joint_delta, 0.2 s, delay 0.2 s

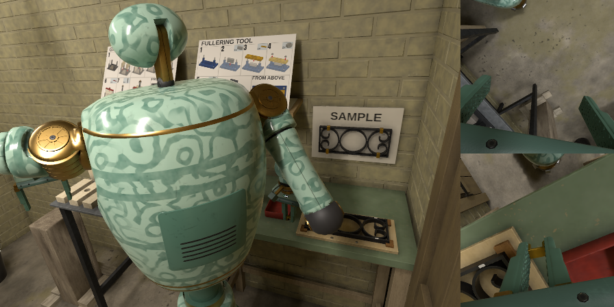R joints -41 8 25 132 60 -115 83, 122 -376 58, -1 -1 -100, 84 54 -1, 19. L joints 132 79 -144 123 114 -88 66, 335 387 259, 0 0 -100, 0 100 0, 110. Torso joints 487. Base. Camera -638 107 741, 85 -31 -42, -38 -92 -9

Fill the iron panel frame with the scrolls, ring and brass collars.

R438473676458584552568482 B500500500
